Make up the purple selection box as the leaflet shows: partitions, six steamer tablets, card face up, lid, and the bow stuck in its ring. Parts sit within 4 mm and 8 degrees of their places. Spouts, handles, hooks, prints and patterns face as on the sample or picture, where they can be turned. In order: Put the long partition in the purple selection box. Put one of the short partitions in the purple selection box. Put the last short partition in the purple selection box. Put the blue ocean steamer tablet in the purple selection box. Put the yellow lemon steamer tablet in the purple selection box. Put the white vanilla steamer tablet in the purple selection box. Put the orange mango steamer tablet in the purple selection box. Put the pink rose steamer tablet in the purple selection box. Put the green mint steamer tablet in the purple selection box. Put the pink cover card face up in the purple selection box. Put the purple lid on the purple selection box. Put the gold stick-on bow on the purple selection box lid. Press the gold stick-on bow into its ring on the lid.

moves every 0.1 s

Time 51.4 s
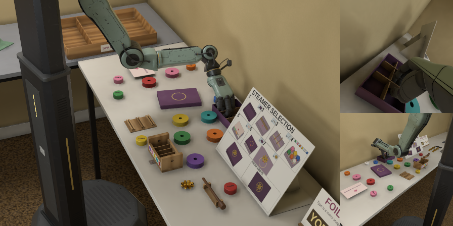C534 R560841763504600491538490408015t520540648i531573650m509574650r487550572e458778777

Rt500498500i500501500m499501500r500499507
Rr500499506
Rr500498505
Rr500499503
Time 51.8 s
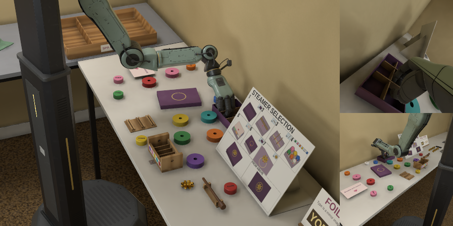C534 R560841763504600491538490408016t520539648i531573650m509574650r487548579e458778777

hold
hold
R500495500
R499488500
R500480500
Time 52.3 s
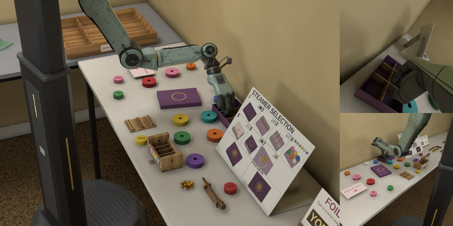C534 R560837763504600491538490408016t520539648i531573650m509574650r487548580e458778776

R501476498501500501500
R509481492503499502500
R518490486505499503500
R522496483507499503500
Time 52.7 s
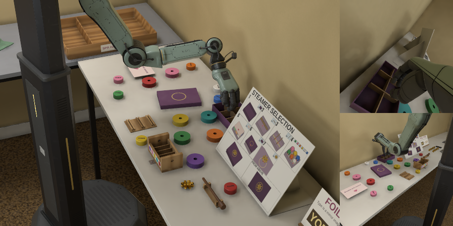C534 R565830759501600497539497408016t520539648i531573650m509574650r487548580e462776775

R521500484507499503500
R514505488505499502500
R507509494
R503510499501500500500
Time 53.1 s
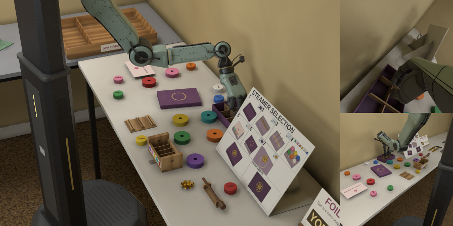C534 R570833755498600503541504409016t520539648i531573650m509574650r487548580e469772772

R501509500
R500507500
R499506500i500501500
Rm499500500
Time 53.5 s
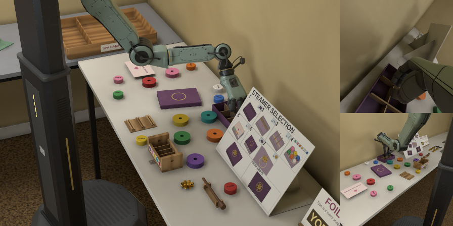C534 R571835755499600504540504409015t520539648i531572649m509573649r487548580e470772772

Ri500502501
Ri500502501
Ri500503501
hold
R498500500
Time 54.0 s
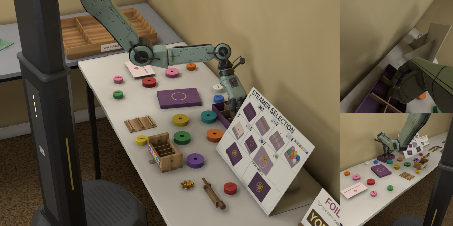C534 R571835755499600504540504409015t520539649i530573649m508574649r487548580e470772772

R499496500i501504502m501500501
R500489500
R500483500i500499500
R499479500
